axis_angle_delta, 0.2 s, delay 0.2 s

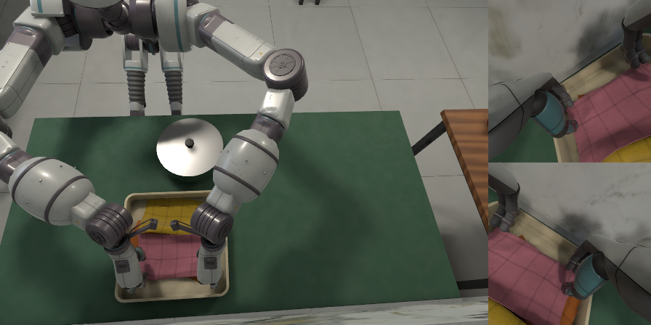R 901 88 856, -18 1 -98, 98 2 -18, 32, tips 21 32 153, 30 84 155, 6 84 155. L 898 293 856, -20 0 -98, -98 -2 20, 32, tips 21 -32 153, 30 -84 154, 6 -84 154. Base. Camera 1017 345 1850, -42 7 -90, 4 100 5

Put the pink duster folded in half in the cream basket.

right position: 2.2 0.1 -0.5; rotation: 0.02 -1.00 0.01 5.4; gripper: 3.2; thumb: 0.0 0.0 0.0; index: 0.0 0.0 0.0; middle: 0.0 0.0 0.0
left position: 2.0 0.0 -0.6; rotation: 0.03 -1.00 0.00 6.9; thumb: 0.0 0.0 0.0; index: 0.0 0.0 0.0; middle: 0.0 0.0 0.0
base: 0.0 0.0 0.0
